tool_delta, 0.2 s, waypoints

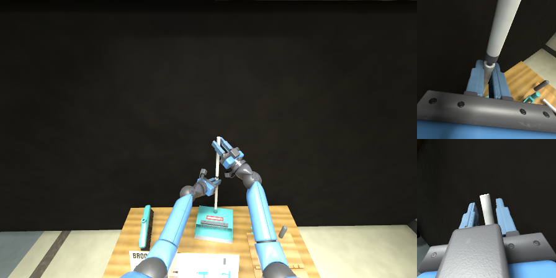R 45 439 611, -61 -37 70, 75 1 66, 34. L 49 707 613, 63 38 68, 73 0 -68, 15. Base. Head 0 34. Camera 1075, 0 57 82, 100 0 0

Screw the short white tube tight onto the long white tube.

R501498502500485500500 L500500500500502500485 B500500500 E501500
